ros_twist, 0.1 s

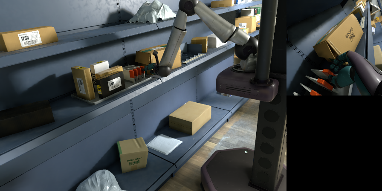R 640 119 860, 95 13 -27, 14 -99 0, 18, tips 15 30 124, 24 63 125, 6 63 126, -10 40 66, -21 39 60. Base. Camera -316 1126 1258, 65 -65 -39, -73 -67 -10

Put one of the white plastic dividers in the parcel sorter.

twist: {linear: {x: 0.025, y: 0.005, z: -0.010}, angular: {x: 0.00, y: 0.00, z: 0.00}}
gripper: {position: 0.017}
thumb: {thumb_x: 0.000, thumb_y: 0.000, thumb_z: 0.000}
index: {index_x: 0.000, index_y: 0.000, index_z: 0.000}
middle: {middle_x: 0.000, middle_y: 0.000, middle_z: 0.000}
ring: {ring_x: 0.000, ring_y: 0.000, ring_z: 0.000}
little: {little_x: 0.000, little_y: 0.000, little_z: 0.000}
cmd_vel: {linear: {x: 0.000, y: 0.000}, angular: {z: 0.00}}
